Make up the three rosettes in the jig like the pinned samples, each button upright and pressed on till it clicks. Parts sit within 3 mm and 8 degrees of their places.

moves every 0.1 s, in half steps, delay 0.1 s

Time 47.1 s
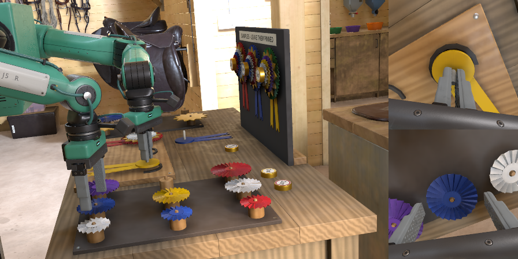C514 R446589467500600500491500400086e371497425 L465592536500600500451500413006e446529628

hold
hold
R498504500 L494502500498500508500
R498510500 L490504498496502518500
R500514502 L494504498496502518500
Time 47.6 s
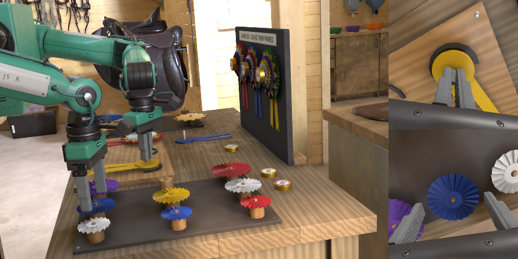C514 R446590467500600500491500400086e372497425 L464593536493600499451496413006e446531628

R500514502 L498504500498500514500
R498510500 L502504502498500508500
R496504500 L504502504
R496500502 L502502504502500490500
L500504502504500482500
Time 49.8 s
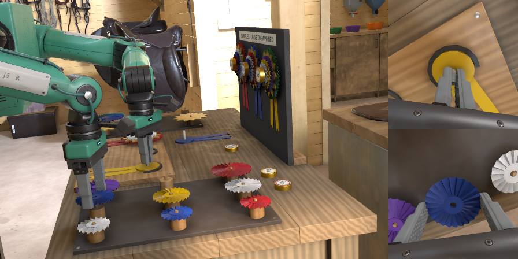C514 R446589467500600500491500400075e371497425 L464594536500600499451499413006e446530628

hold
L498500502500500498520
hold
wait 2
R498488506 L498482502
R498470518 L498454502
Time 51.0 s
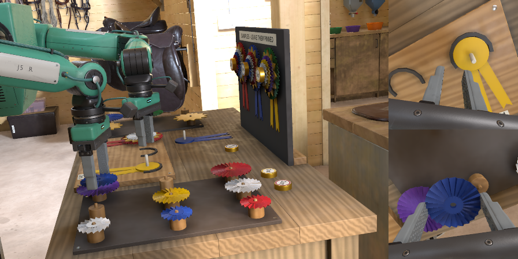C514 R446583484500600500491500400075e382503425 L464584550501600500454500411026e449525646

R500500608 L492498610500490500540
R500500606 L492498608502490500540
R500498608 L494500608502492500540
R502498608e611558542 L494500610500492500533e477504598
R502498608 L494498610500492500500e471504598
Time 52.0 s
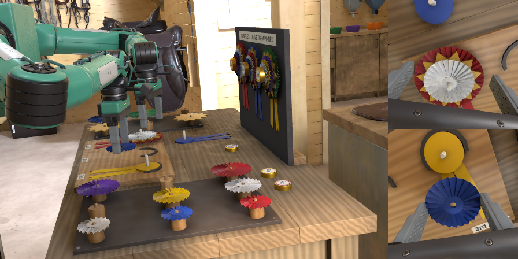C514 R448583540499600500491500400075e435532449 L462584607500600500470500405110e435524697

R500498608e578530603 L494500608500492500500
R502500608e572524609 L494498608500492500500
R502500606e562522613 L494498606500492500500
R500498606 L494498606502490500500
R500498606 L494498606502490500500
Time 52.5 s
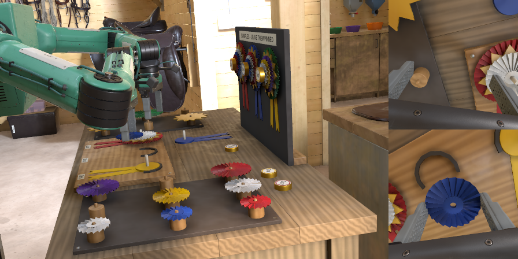C514 R449583573500600500491500400075e459541485 L461584640500600499478499402110e413522724

R500498604 L494498606500492500500
R502498602 L494498606500492500500
R503500594 L494498606500492500500
R501502582 L494498602500492500500
R499508560 L495500594502492500500
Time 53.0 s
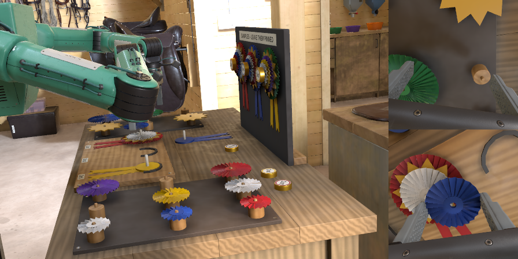C514 R449584601500600500491500400075e466544513 L459584670500600499486499401110e392519737

R499520534 L497506582502492500500
R500522512 L497516558e468494514
R500510502 L498526530502496500500
L498524510
hold
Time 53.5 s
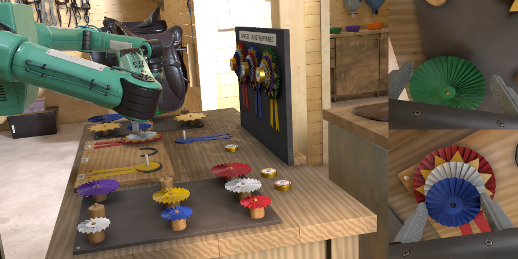C514 R450587609500600500491500400075e465546518 L459588687500600500491500400110e383519741

L500500498
hold
hold
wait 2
R498498494 L498498494
hold
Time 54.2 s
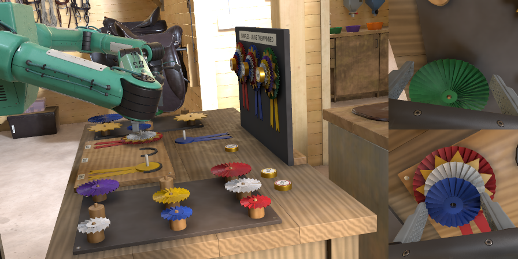C514 R449587608500600500491500400075e465546518 L459589687500600500492500400110e384519741

L500496494
hold
L498498498
hold
R502500496 L498502498
R506502494 L498510500
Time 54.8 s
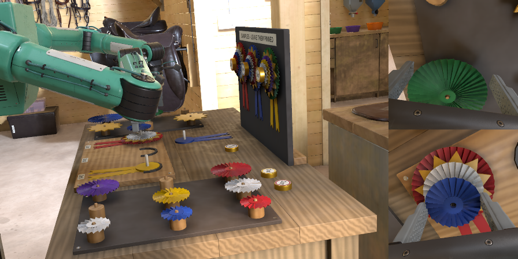C514 R450587608500600500491500400075e465546517 L459589686500600500492500400110e384519740

R506504494 L498516500
R502506496 L498518498
R498506498 L498516498
R498508498 L498510498
R498510498
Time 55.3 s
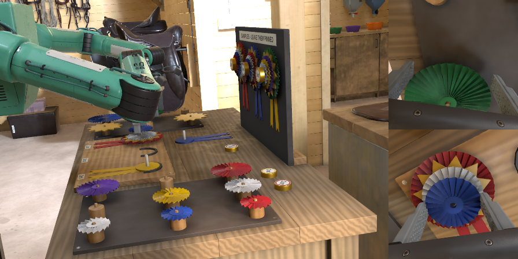C514 R451589608500600500491500400075e465547516 L459594687500600500492500400110e384521740

R500512498e502496498
R500512498e502496500
R500508498e498504502 L498498498
hold
R498502498
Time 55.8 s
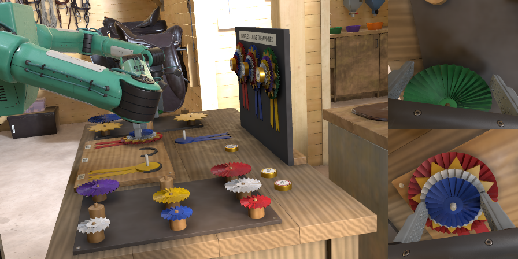C514 R451592608500600500491500400075e465547516 L459594687500600500492500400110e384521740

L498498498500500500488
hold
hold
hold
L500498498500500500493
L500494498500500500504
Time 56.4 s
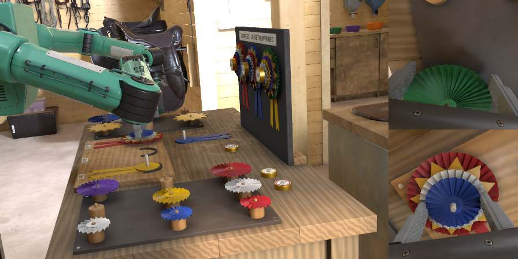C514 R451593608500600500491500400075e465548516 L459595687500600500492500400103e384521740

L500490496
L498482496
L498476498
L498478498
hold
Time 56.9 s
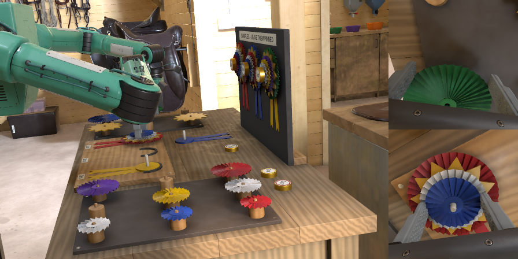C514 R451593608500600500491500400075e465548516 L459590687500600500491500400103e384520740

hold
R500498498
hold
R498498496498500500510
hold
R498498498
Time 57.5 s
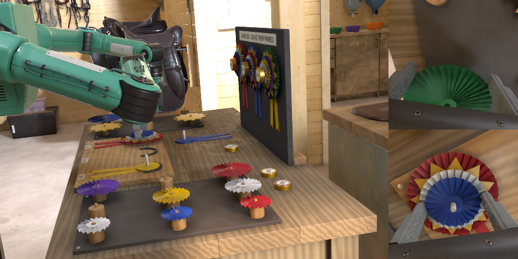C514 R451593608500600500491500400085e465548516 L459590687500600500492500400103e384520740

hold
R498492498 L498492496
R500468496 L498476488
R504448488 L500462474
R519456458 L505468444
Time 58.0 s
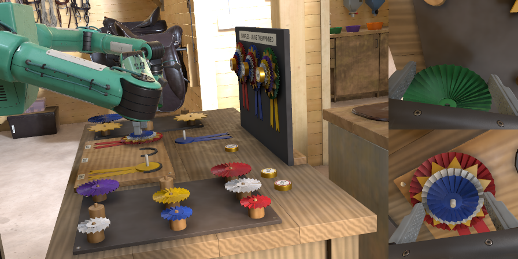C514 R452586607500600499491499400085e466545516 L459586684500600500492500400103e385519740

R533474424 L509480414
R543488407 L512490396e573506465
R543496405502500500485 L512496392e579506457
R541500407 L510498392e579512451
R541500407 L510498394e579512445
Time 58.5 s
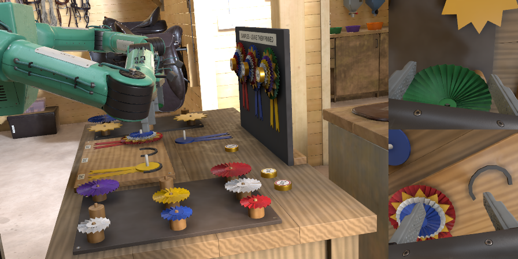C514 R463583584500600501491501400070e462541491 L463584657500600500492500400103e404521730

R543498407498500500500 L510498394e577510441
R543498407 L510498392
R543498407 L510498394
R543498407 L510498394
R543498407e461474433 L510498394
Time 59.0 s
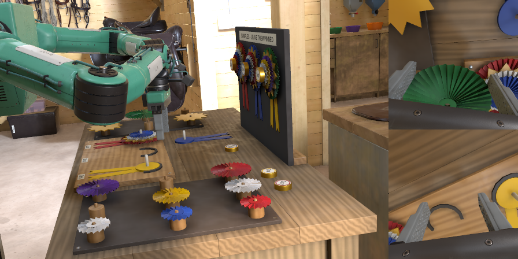C514 R476583558500600500491500400070e451536468 L466584628500600500492500400103e425523712

R543498409 L512498394
R543498409 L512498394
R543498409 L510498396
R541498409 L510500396
R541496409 L510500396
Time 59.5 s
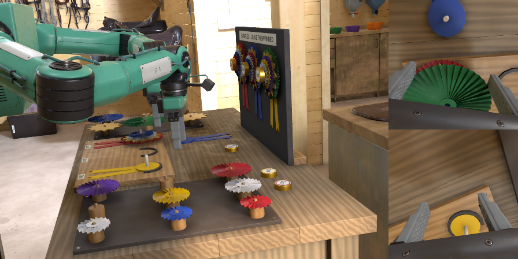C514 R489584532500600500491500400070e440530453 L470584598500600500492500400103e440526687

R543496409 L510498396
R543498411e474480474 L510498396
R541498411 L510498398
R543496411 L510498398
R541498411 L510496396
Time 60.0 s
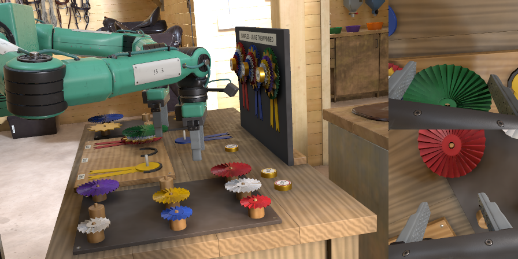C514 R502583507500600500491500400070e431525445 L473584569500600500492500400103e448526659

R541498409 L510498396
R541496409 L510498398
R541496411 L509498404
R543496413 L507502414
R541496413 L505508430
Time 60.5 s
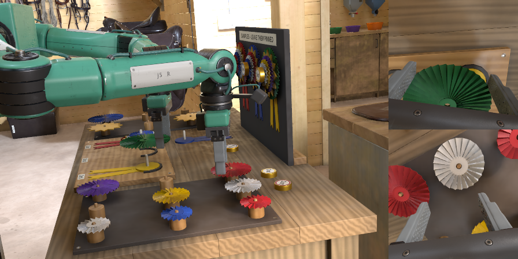C514 R514584481500600500491500400070e429524443 L476584541500600501492501400103e447525630

R541496413e512494508 L505520456
R539498417 L502526482
R535504429 L498516498
R527512444
R515522466 L498498502
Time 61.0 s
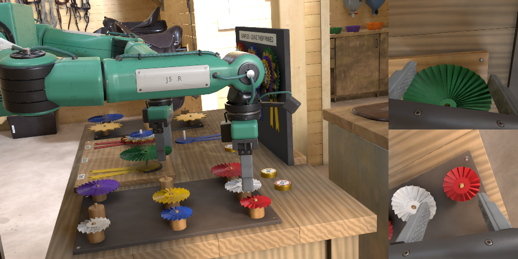C514 R525585459500600500491500400070e432524445 L477589535501600500492500400103e445527623

R504526486
R500516498
hold
hold
R496496502
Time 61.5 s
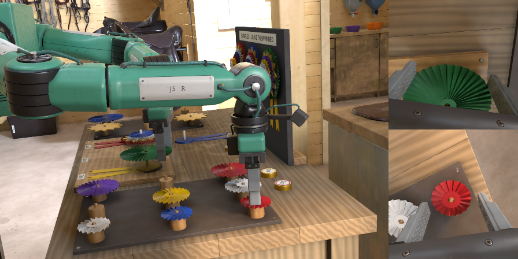C514 R526589457500600500491500400070e433525446 L477589534501600500492500400103e445527623

hold
hold
R496496504 L496498504
R496496506 L496498506
hold
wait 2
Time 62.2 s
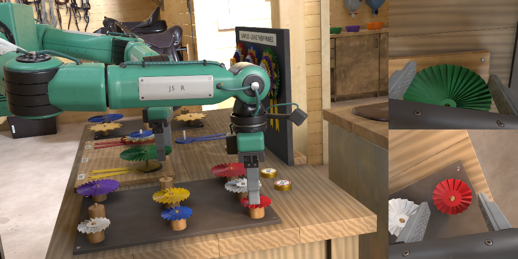C514 R526589458500600500491500400070e433525446 L477589535501600500492500400103e446527623

R500504502
R502510502 L498500504
R502512502 L498502504
R500512502500500500500 L498504502
R498510502 L496506502
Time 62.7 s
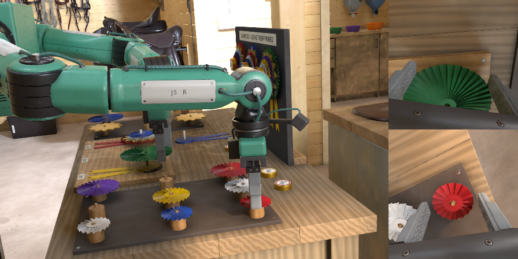C514 R527592458500600500491500400070e434527447 L477590535500600500492500400103e446527623

R496504502 L496508502
R496500504 L498512502
L498518502
L498522502
L498520502
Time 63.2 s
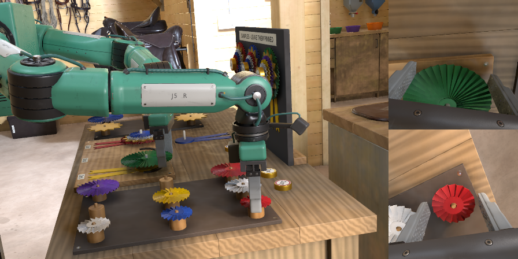C514 R527594458500600500491500400070e434527447 L477594535500600500492500400103e445530623

L496516502
L496510502
L498504502
hold
hold
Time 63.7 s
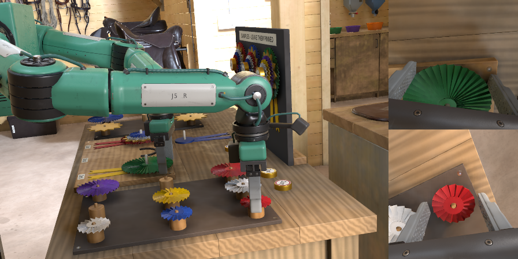C514 R527594458500600500491500400070e434527447 L477597535500600500492500400103e445531623

R498496500500500500484
hold
hold
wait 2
R498492502500500500495
R498486502
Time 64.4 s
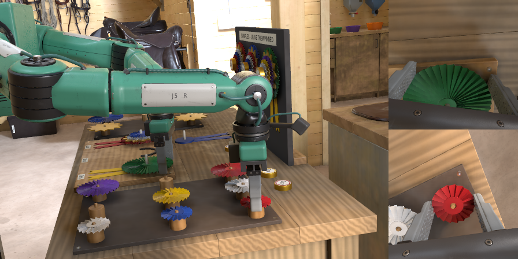C514 R527593458500600500491500400057e434527447 L477597535501600500491500400103e445531623

R496478502
R496474502
R498482502
R498492502
hold
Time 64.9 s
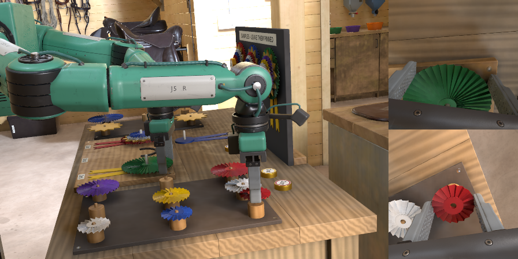C514 R527589458500600500491500400057e434526447 L477597535501600500492500400103e445531623

hold
L496498502500500500510
hold
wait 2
R494486508 L498482502
R490470516 L498456502
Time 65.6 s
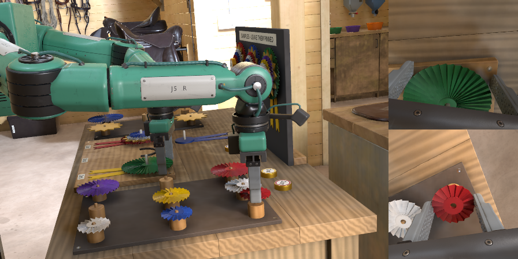C514 R527589458500600500491500400057e434526447 L477597535500600500492500400110e445531623

R479464538 L500440514
R465474565e490488490 L503438536500498500500e512478532
R457486585 L511452564500496500500
R453492595 L517478586500496500500
R451498597 L519494598500494500467
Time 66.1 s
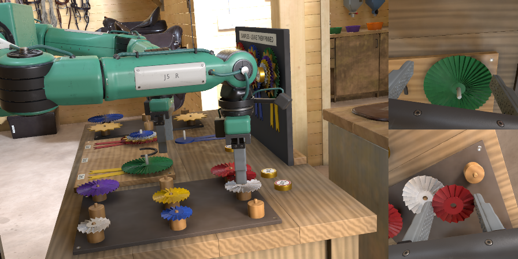C514 R519583474500600500491500400057e430523443 L479584545501600500493500400110e448525636

R450498599 L518498600500494500500
R450498599 L518498600500494500500
R448498599 L518498600500494502500
R448498599e518506514 L518498602500494502500
R451498597e524504518 L516498600500494500500
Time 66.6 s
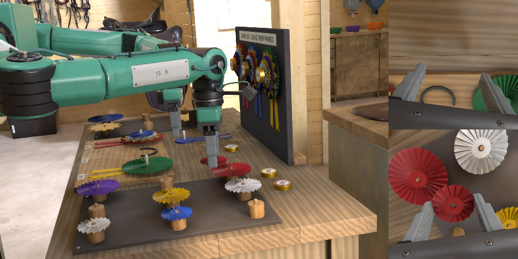C514 R506583498500600500491500400057e430525444 L484584570500600500499500400077e448524657

R451498597 L516498600500494500500
R449498597 L518498600500494500500
R451498597 L518498600502494500500
R450498599 L518498600502494500500
R448498599 L518498600500494500500
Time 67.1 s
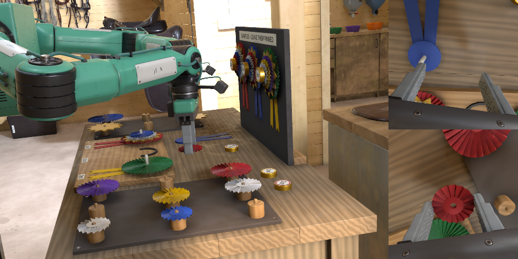C514 R491583527500600500491500400057e439529452 L490584601500600500505500400077e442523683

R448498599e545516551 L518498600500494500500
R451498597 L518498600500494500500
R451498597 L518498600500494500500
R449500597 L518498600500494500500
R448498599 L518498600500494500500
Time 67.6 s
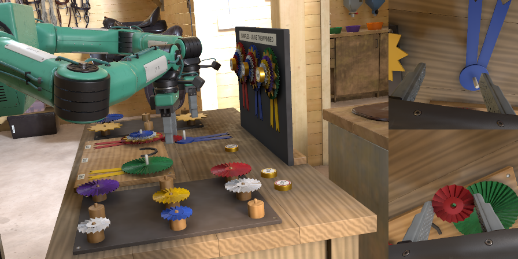C514 R477583554500600500491500400057e451535468 L496584628500600500511500401077e433522700

R448498599e545518581 L519498598500494500500
R449498597e543516587 L519498596500494500500
R451498597e539518591 L517502588
R451498597 L513510576502496500500
R451498595 L509518552
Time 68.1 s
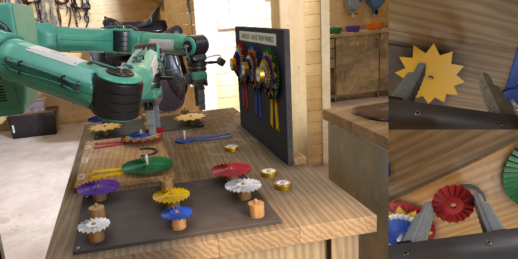C514 R465583579500600500491500400057e461539487 L501584652500600499515499401077e427522710

R451500593 L504528526500498498500
R453500587 L500526506500498498500
R459502575 L498512500
R469510556
R480522532
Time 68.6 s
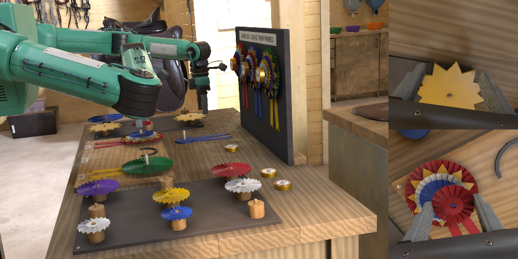C514 R452583604500600499491499400057e466544513 L502590660500600500517500401077e425524712

R490520514
R498508504
R498500498
hold
hold
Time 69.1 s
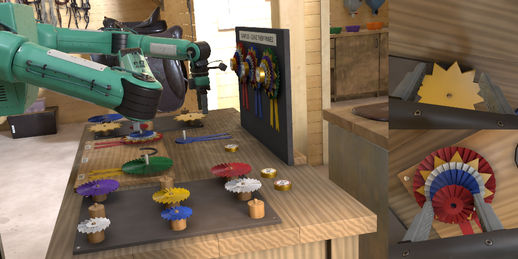C514 R450587608500600500491500400057e465546518 L502590660500600500517500401077e425524712

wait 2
R500500496e502494496 L498498496
hold
L498498496
R498498498
hold
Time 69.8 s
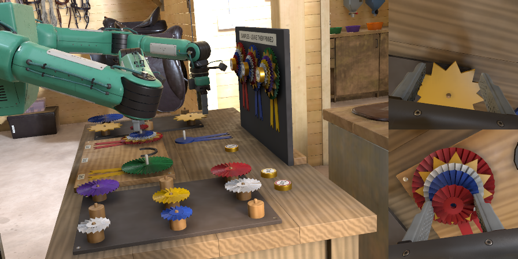C514 R450587608500600500491500400057e466545518 L502590660500600500517500401077e425524712

hold
R502500496 L498504498
R506500494 L496510498500502500500
R504502496 L496512498
R500506498 L498512498
R498508498 L498510498
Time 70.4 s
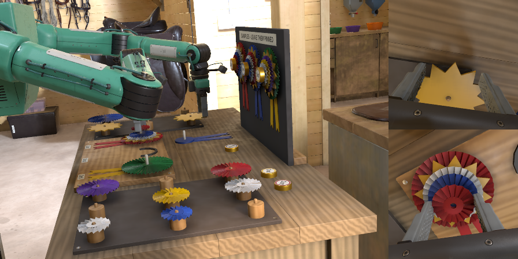C514 R451588608500600500491500400057e465545517 L502592660500600500516500401077e425525711

R498508498 L498504498
R500510498 L498500498
R500510498
R500506498
hold
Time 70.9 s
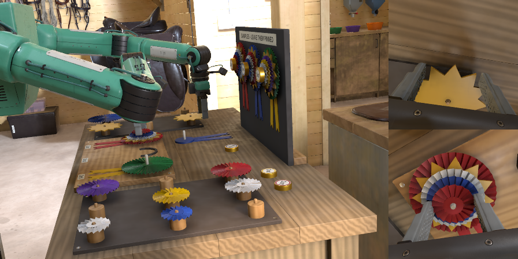C514 R451591608500600500491500400057e465547516 L502594659500600500516500401077e425526711

hold
L498498498500500500482
hold
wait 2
L498496498
L498492498502500500494
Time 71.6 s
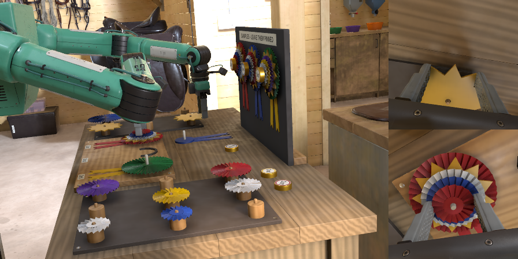C514 R451591608500600500491500400057e465547516 L502594659500600500516500401063e425526711

L500486500
L500480500500500500500
L498476498
L498482498
hold
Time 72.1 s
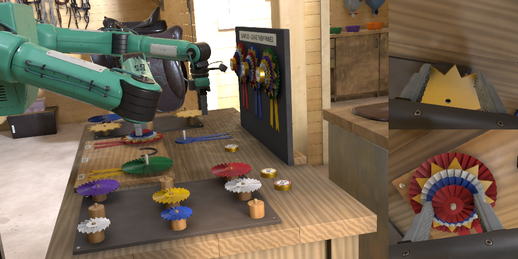C514 R451591608500600500491500400057e465547516 L502590659500600500516500401063e425524711

hold
hold
R498498498500500498510
hold
hold
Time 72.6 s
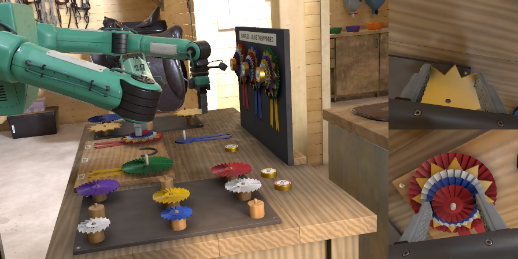C514 R451591607500600500491500400067e465547516 L502590660500600500516500401063e425524711

hold
R498486496 L496488492
R496460490 L494472484
R495454466 L491466464
R491470430 L483476436
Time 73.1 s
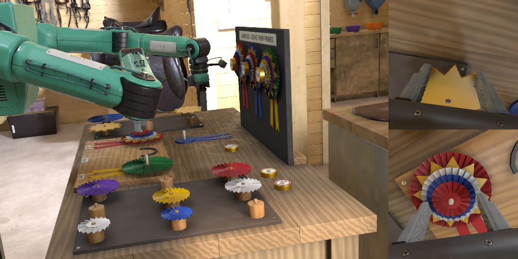C514 R451585604500600500491500400067e466544514 L502585656500600500517500401063e426522711

R489486404 L479488412
R490494394e480490396 L477494402
R488498394500500502536e472486392 L476498398
R488500396 L476498400
R488500396 L476498400
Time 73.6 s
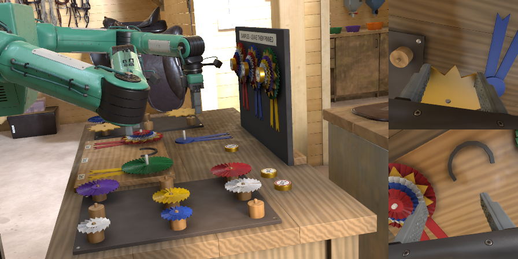C514 R449583579500600500491500400086e461542491 L497584632500600500516500401063e432522702

R488498396 L476498400
R488498396 L475498402
R488500396 L475498402
R488500396 L475498402
R490498396 L476498400
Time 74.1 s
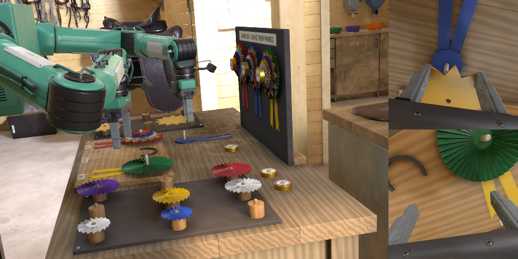C514 R446583550500600501491501400103e445537460 L490584604500600500516500401063e441524686

R488498398 L475498402
R488498398 L475500404
R488498398 L475500404
R488498398 L475498402498498500500
R488498398 L475498402
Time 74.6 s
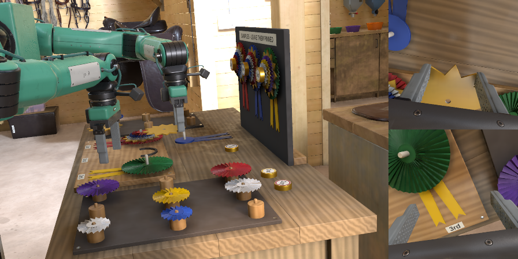C514 R443583521500600501491501400103e416523435 L484584576500600500517500401063e447525664

R488498400 L475498404e505510408
R489500408498500498500 L475498404
R491506422 L475498406
R493516444 L479500414
R494528470 L481502426
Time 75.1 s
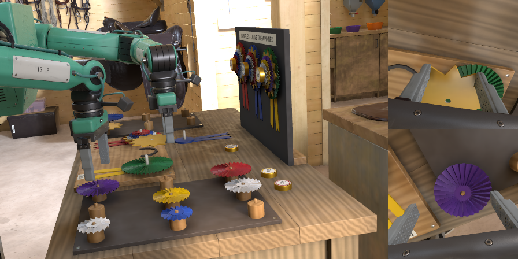C514 R441585495500600500491500400103e385504425 L478584547500600500517500402063e448526635

R496526490 L487510446
R498510500 L492522470
L494522488
hold
hold
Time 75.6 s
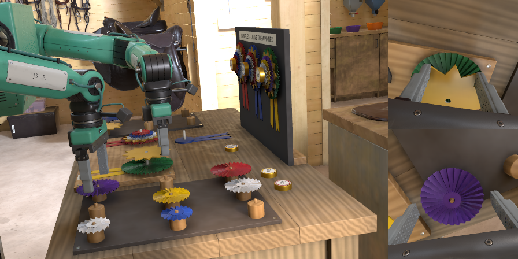C514 R441589493500600500491500400103e385504425 L476588538500600500517500402063e446528627

hold
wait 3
R498498504 L498498506
R498498506
hold
L496498502502500500500
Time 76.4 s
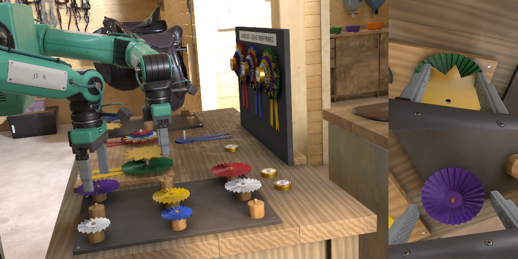C514 R441589494500600500491500400103e385504425 L476588538500600500517500402063e446528628

hold
R498500500
R498504500
R498510500 L496500500
R498514500 L496504500
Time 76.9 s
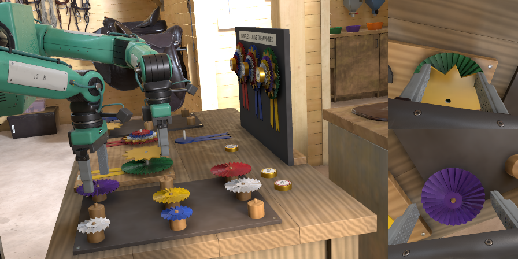C514 R441590493500600500491500400103e386504425 L476588538500600501517500402063e446527627

R498514502 L496506500
R498510502 L498506502
R498506502 L498508502
L498516502
L496520502
